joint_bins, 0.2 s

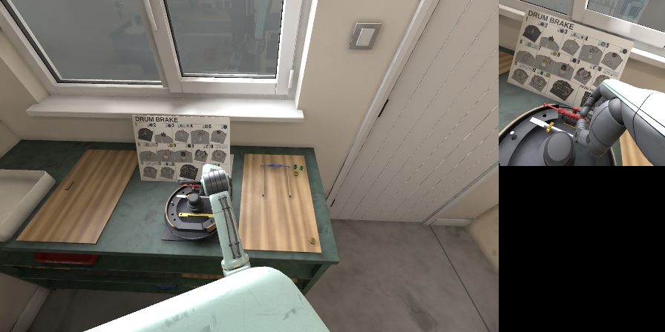R joints -88 17 106 1 -80 30, 60 619 105, -30 16 -94, 42 91 2, 0, tips 23 43 129, 24 69 131, 8 54 76, -13 52 68. Torso joints 625. Base. Head 70 48. Camera 56 74 804, 23 63 -74, 94 -34 0

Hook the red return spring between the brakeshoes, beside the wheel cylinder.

128 127 126 128 132 129 0 128 128 128 128 128 128 128 128 128 128 128 128 128 128 128 128 128 128
